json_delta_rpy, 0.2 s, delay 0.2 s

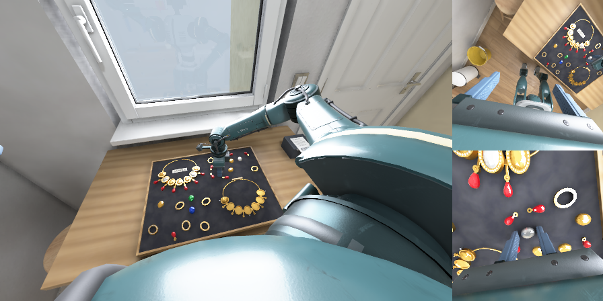R 462 -317 834, 1 -1 -100, 77 -63 1, 37. L 389 150 1276, 0 0 -100, 0 -100 0, 110. Base. Head -39 44. Camera 93 -52 1404, 56 -46 -69, -63 -77 0

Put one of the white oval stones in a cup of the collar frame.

{"right": {"position": {"x": -0.1, "y": 0.1, "z": -0.3}, "rotation": {"roll": 0.0, "pitch": 0.0, "yaw": -0.2}, "grip": 0.17}}
